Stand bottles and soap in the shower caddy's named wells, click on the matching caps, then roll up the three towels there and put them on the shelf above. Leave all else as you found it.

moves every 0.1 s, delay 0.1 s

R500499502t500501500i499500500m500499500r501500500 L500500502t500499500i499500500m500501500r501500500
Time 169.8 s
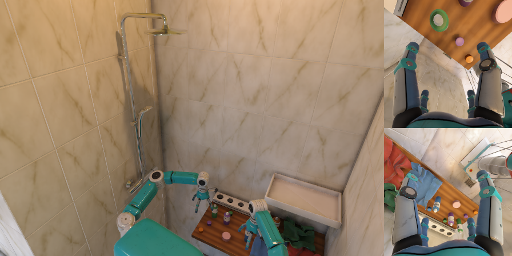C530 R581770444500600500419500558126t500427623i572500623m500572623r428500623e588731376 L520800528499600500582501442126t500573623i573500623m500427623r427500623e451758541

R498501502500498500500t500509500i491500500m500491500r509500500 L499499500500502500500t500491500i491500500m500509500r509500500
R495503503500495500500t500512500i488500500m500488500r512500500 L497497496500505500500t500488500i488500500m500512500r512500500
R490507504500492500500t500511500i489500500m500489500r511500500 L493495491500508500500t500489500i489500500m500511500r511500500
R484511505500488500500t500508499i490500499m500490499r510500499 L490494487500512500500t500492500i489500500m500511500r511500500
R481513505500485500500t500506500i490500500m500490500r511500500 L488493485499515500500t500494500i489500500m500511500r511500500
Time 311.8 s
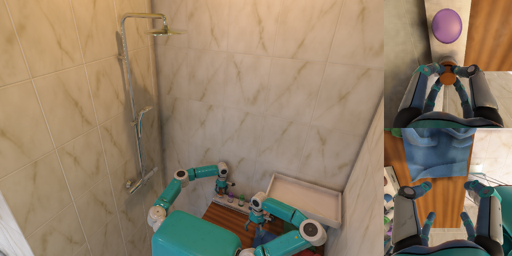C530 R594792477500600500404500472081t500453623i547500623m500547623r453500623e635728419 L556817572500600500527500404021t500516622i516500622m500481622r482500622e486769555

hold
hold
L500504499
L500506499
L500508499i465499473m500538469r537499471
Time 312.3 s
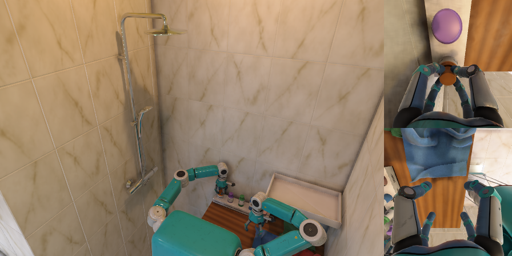C530 R594792476500600500404500472081t500453623i547500623m500547623r453500623e635728419 L556817572500600500527500404021t500515622i516500622m500481622r482500622e486769555

L501510499
hold
Li464500471m500538471
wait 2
L501508499
L501507499
L501504499
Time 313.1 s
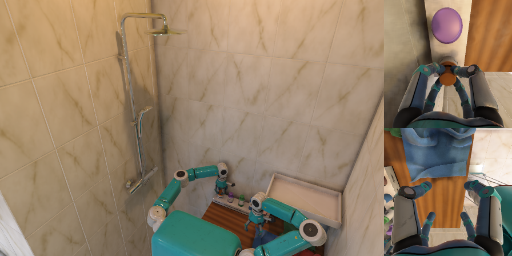C530 R594792476500600500404500472081t500453623i547500623m500547623r453500623e635728419 L556817572500600500527500404021t500515622i516500622m500481622r482500622e486769555

L501501499
L501498499
L500496499
L500494499
L500494499
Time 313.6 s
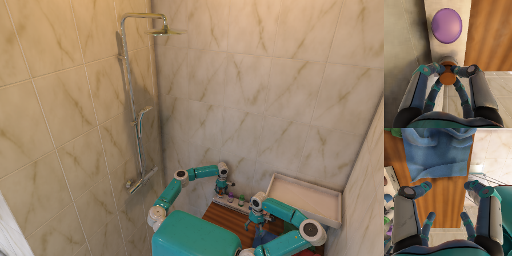C530 R594792477500600500404500472081t500453623i547500623m500547623r453500623e635728419 L556816572500600500527500404021t500516622i516500622m500481622r482500622e486768554

L500495499
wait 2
L500498499
hold
L500501499
L500504499
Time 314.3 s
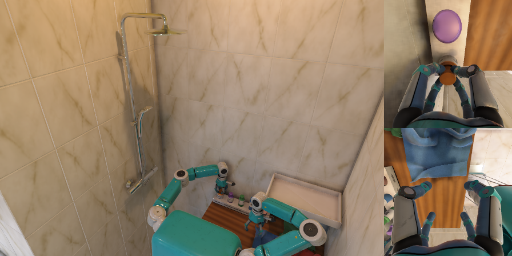C530 R594792477500600500404500472081t500453623i547500623m500547623r453500623e635728419 L556816572500600500527500404021t500516622i516500622m500481622r482500622e486768554

hold
L500500499
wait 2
Lt500485492i479500488m500522488r522500488
Lt500501500i499500500m500501500r501500500
Lt500501500i501500500m500499500r499500500
L500500499t500502500i502500500m500498500r498500500
Lt500503500i503500500m500497500r497500500
Lt500509500i508500500m500493500r493500500
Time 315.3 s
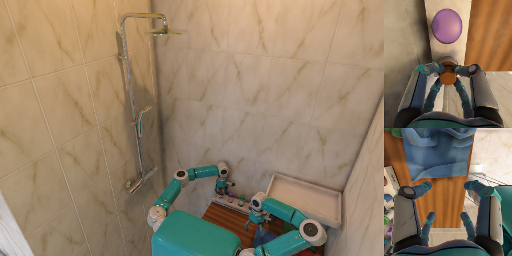C530 R594792477500600500404500472081t500453623i547500623m500547623r453500623e635728419 L556817572500600500527500404026t500518622i519500622m500478623r479500623e486769555

Lt500509500i509500500m500491500r492500500
Lm500494500r494500500
Lm500498500r497500500
Lt500501501i502500501
Lt500501501
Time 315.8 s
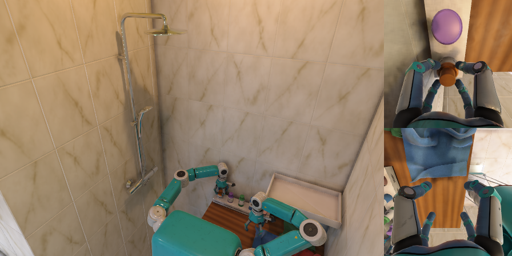C530 R594792477500600500404500472081t500453623i547500623m500547623r453500623e635728419 L556817572500600500527500404044t500528623i529500623m500471623r471500623e486769555

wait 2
L499493499
L499487499
L499480496
L498477491
L496483482
L494492475
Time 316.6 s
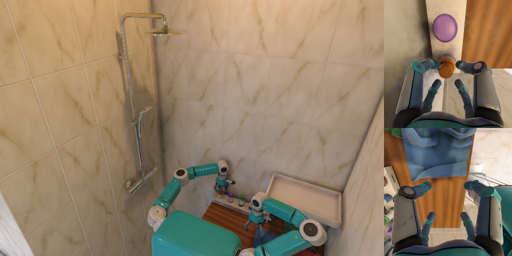C530 R594792477500600500404500472081t500453623i547500623m500547623r453500623e635728419 L556809570500600500527500404044t500528623i529500623m500471623r471500623e485764555

L493496472
L493497472
L493498472
L493498471
L493498471
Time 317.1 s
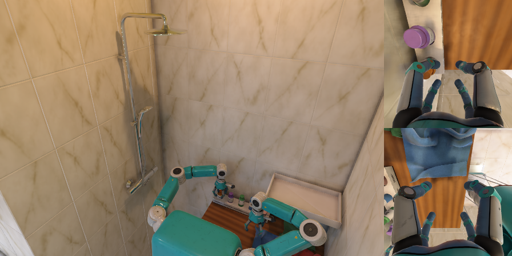C530 R594792477500600500404500472081t500453623i547500623m500547623r453500623e635728419 L552808553500600500527500404044t500528623i529500623m500471623r471500623e480763556

L493498473
L495498478
L496498485
L498499492
L499499497
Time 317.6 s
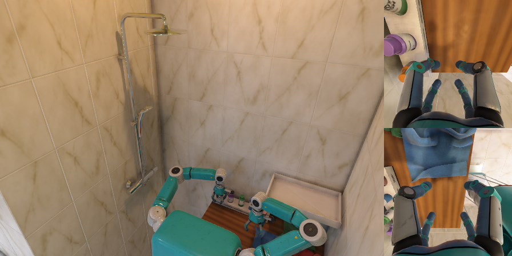C530 R594792477500600500404500472081t500453623i547500623m500547623r453500623e635728419 L549808544500600500527500404044t500528623i529500623m500471623r471500623e479763557

hold
hold
Rt500498500i503500500m500502500r497500500
Rt500492502i511500500m500508502r485500500
Rt500486502i530500497m500517502r472500497
Rt500479500i539500490m500521500r466500493
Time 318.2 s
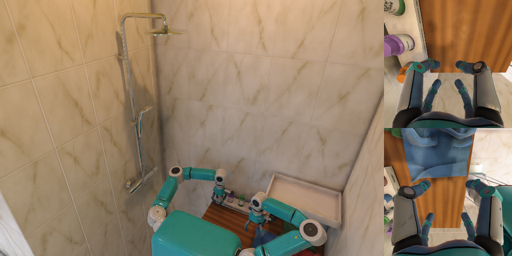C530 R594792477500600500404500472098t500444625i559500624m500556625r439500624e635728419 L549808544500600500527500404044t500528623i529500623m500471623r471500623e479763557

Rt500485499i533500488m500517498r471500490
Rt500490498i521500489m500510498r481500490
Rt500496499i511500493r489500492
Ri506500495r491500493
hold
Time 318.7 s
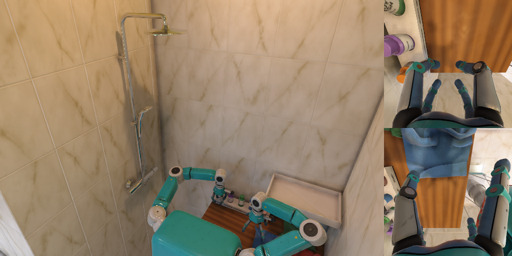C530 R594792477500600500404500472126t500427623i595500609m500573623r407500611e635728419 L549808544500600500527500404044t500528623i529500623m500471623r471500623e479763557

R500501499500501500500t500509500i501500499m500491500 L497499499500501500500
R500504500500502500500t500512500m500488500 L492499498500504500500
R500509500500503500500t500511500m500489500 L484498498500508500500
R501514501500505500500t500508499m500489499 L477498498500512500500
R501517501500506500500t500506500m500489500 L473499497500514500500
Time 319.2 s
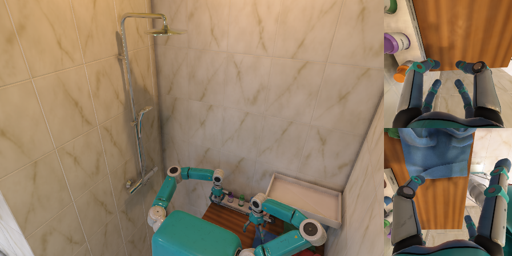C530 R594796477500600499403500477105t500441624i595500610m500559623r403500608e636729420 L543808543500600500516500401044t500528623i529500623m500471623r471500623e473763559

R501517501501507500500t500505500m500488500 L472499497500514500500
R501517501500507500500t500506500m500488500 L472499497500514500500
R501517501500506500500t500507500m500488500 L472498497500514500500
R501518501500506500500t500507500m500489500 L471498497500514500500
R502517501500507500500t500508500m500495500 L471499497500514500500
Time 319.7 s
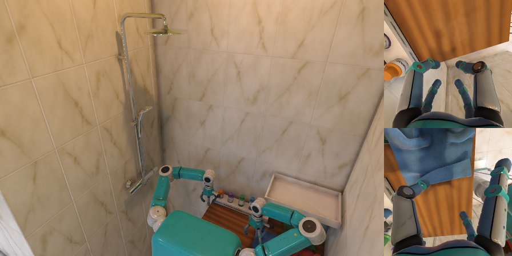C530 R595807478500600499400500490075t500452624i595500610m500540623r403500608e637731424 L526808542501600500487500401044t500528623i529500623m500471623r471500623e459764561

R503517502501507500500t500508500m500495500e500502508 L472499497500514500500
R503516504501506500500t500508500 L472499497500515501500
R503515506500505500500t500500499m500498500 L472498496500515501500
R505515508t500508498i500500499m500486497r502500501 L472499496500514501500
R506514510t500504500i502500498m500499500r501500500 L472499497500514500500
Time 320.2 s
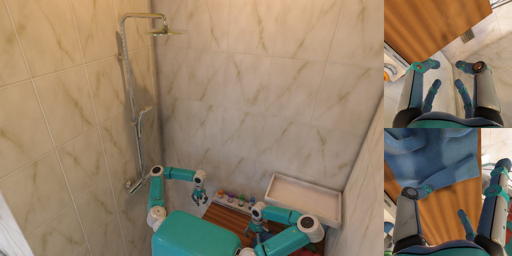C530 R597816481500600500400500499062t500459623i594500610m500535623r404500609e638733429 L513808541500600500463500407044t500528623i529500623m500471623r471500623e444765561

R506513510t500508499i501500499m500492498r501500501 L472499497500514500500
R506512511t500500501m500506501r498500499 L471499497500514500500
R507511511i503500497 L472499497500514500500
R497496498 L499499500500500500500
hold
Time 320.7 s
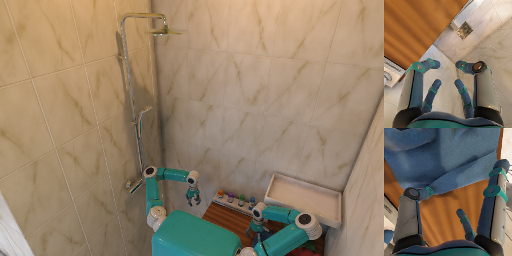C530 R600821485500600500400500499059t500463623i594500611m500536623r404500609e638736433 L505808540500600500451500413044t500528623i529500623m500471623r471500623e436766560

Ri502500498
L499499500
hold
Ri502500498
Re505508500
Ri502500498e510518499
R499499501i504500496e512522499
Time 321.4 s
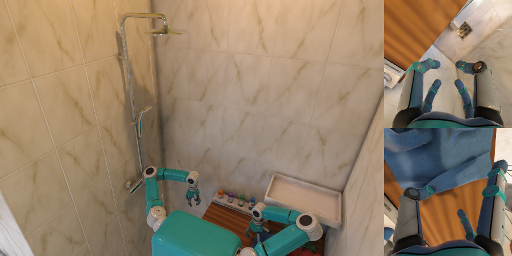C530 R599820484500600500400500499060t500463623i592500612m500537623r404500609e640739432 L505808540500600500450500413044t500528623i529500623m500471623r471500623e436765560

Re512523499
Re511523499
Re510523500
Re509525501
Re509525500
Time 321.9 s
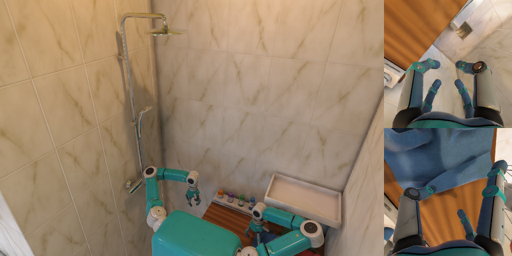C530 R599820484500600500400500499060t500463623i592500612m500537623r404500609e646751432 L505808540500600500450500413044t500528623i529500623m500471623r471500623e436765560

R498499500e507524502
Re506522502
Re506524502
Re505525502
Re504526503
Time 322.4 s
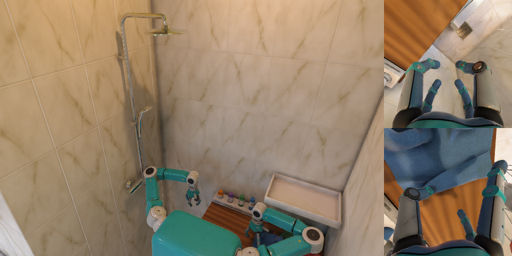C530 R599820484500600500400500499060t500463623i592500612m500537623r404500609e649764433 L505808540500600500450500413044t500528623i529500623m500471623r471500623e436766560

R499499500500500501500
hold
hold
R500499500
R501500502 L502499497500502500500
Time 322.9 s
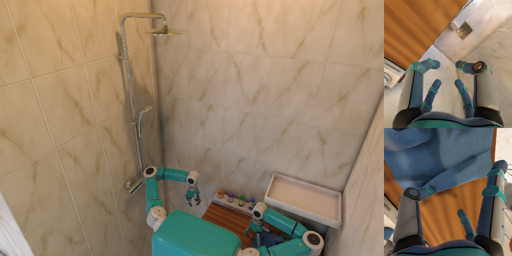C530 R599820484499600500400499499060t500463623i592500612m500537623r404500609e650768433 L505808540500600500450500413044t500528623i529500623m500471623r471500623e436765560

R503501505500500499500 L505499494500504500500
R505504509 L509499491500506500500
R507506511 L512498488500508500500
R508506512 L513498487500509500500
R508506513 L513499486500510500500
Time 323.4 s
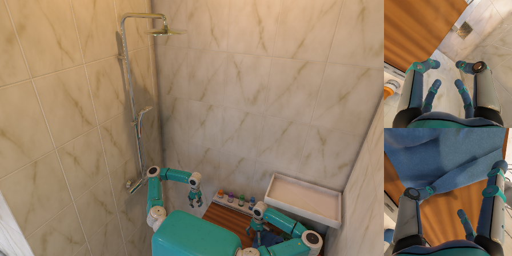C530 R603823489500600499400500499060t500463623i592500612m500537623r404500609e649770435 L510808535500600500440500420044t500528623i529500623m500471623r471500623e444766562

R508506513501499499500 L513499486500510500500
R508506513 L513499486500509500500
R508505513 L513499486500509500500
R507505513 L513499487500509500500
R506504510 L510498490500507500500
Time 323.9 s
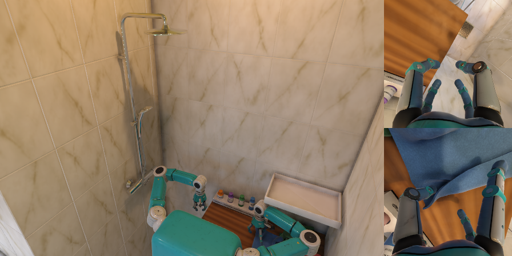C530 R608827497501600500400501498060t500463623i592500612m500537623r404500609e649773439 L518808527500600500426500433044t500528623i529500623m500471623r471500623e455766562

R504502507 L506498493500505499500
L503499495
hold
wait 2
L499498500
hold
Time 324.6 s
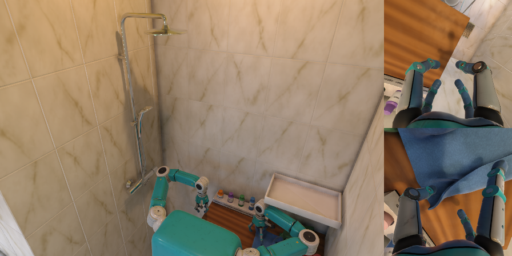C530 R608828499501600500400501498060t500463623i592500612m500537623r404500609e649774439 L519808526500600500424500435044t500528623i529500623m500471623r471500623e457767562

R500498498
R500498497
hold
hold
R499499499
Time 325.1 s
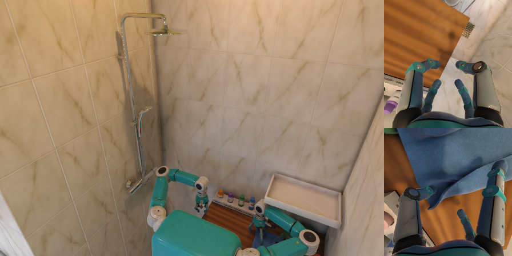C530 R608827498501600500400501498060t500463623i592500612m500537623r404500609e649774439 L519808526500600500424500435044t500528623i529500623m500471623r471500623e457767562

R499501499
R499504500
R499508501
R500511501
R500512500
R499511500
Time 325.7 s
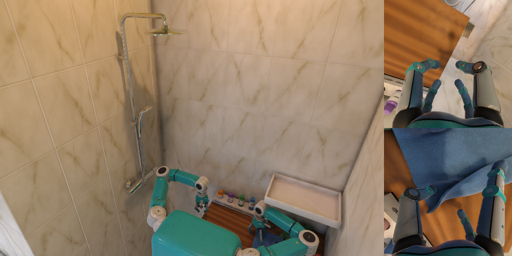C530 R608832498501600500400501498060t500463623i592500612m500537623r404500609e649776439 L519808526500600500424500435044t500528623i529500623m500471623r471500623e457767562

R499508500
R499506500
hold
R500500500
hold
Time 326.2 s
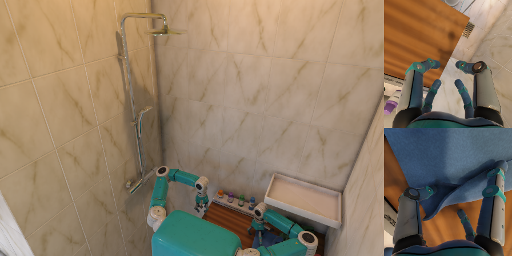C530 R608835499501600500400501498060t500463623i592500612m500537623r404500609e649778440 L519808526500600500424500435044t500528623i529500623m500471623r471500623e457767562

L500499499
Rt500504500m500496500
Rt500505500m500495500
Rt500505500
Rt500505500m500495500
Rt500505500m500495500
Rt500505500m500495500
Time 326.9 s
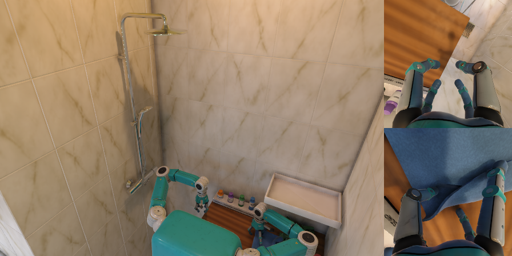C530 R608835499501600500400501498049t500468623i592500612m500531623r404500609e649778440 L519808526500600500424500435044t500528623i529500623m500471623r471500623e457767562

Rt500505500m500495500
Rt500505500m500495500
Rt500505500m500495500
Rt500505500m500495500
Rt500505500m500495500
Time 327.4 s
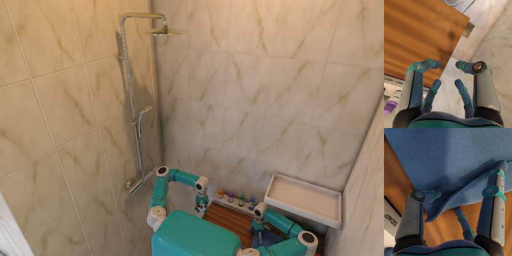C530 R608835499501600500400501498035t500475623i592500612m500524623r404500609e649778440 L519808526500600500424500435044t500528623i529500623m500471623r471500623e457767562

Rt500505500m500495500
Rt500505500m500495500
Rt500505500m500495500
Rt500505500m500495500
Rt500505500m500495500
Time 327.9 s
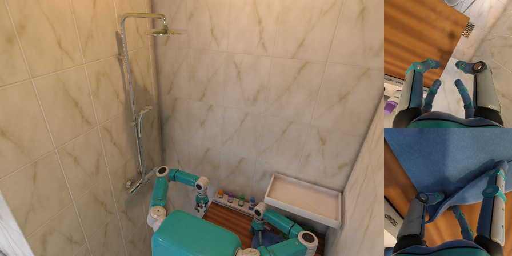C530 R608835499501600500400501498021t500482623i592500612m500517623r404500609e649778440 L519808526500600500424500435044t500528623i529500623m500471623r471500623e457767562

Rt500505500m500495500
Rt500505500m500495500
Rt500505500m500494500
Rt500505500m500494499
Rt500505500m500494499
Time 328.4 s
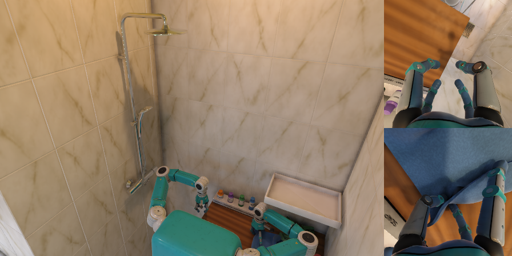C530 R608835499501600500400501498007t500490623i592500612m500511624r404500609e649778440 L519808526500600500424500435044t500528623i529500623m500471623r471500623e457767562

Rt500505500m500493499
Rt500500499
Rt500502499m500493499
Rt500510495i503500498m500485492r501500500
Rt500517491i501500500m500477484r503500503
